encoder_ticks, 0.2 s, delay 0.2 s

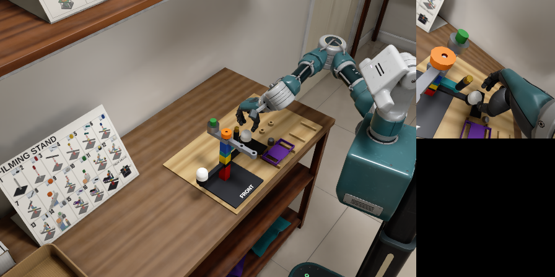R joints 97 45 -93 129 57 -98 97, 479 -106 197, 2 -6 -100, 96 -29 4, 34, tips 15 22 125, 24 71 125, 7 72 125, -10 40 66, -21 39 60. Torso joints 664. Base. Camera 53 933 1179, 36 -63 -69, -87 -50 1
3157,2561,988,3515,2695,937,3155,34,15,22,125,24,71,125,7,72,125,-10,40,66,-21,39,60,664,0,0,2048

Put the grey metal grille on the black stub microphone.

3066,2659,925,3539,2632,863,3394,35,15,23,125,24,71,125,7,72,125,-10,40,66,-21,39,60,664,0,0,2048
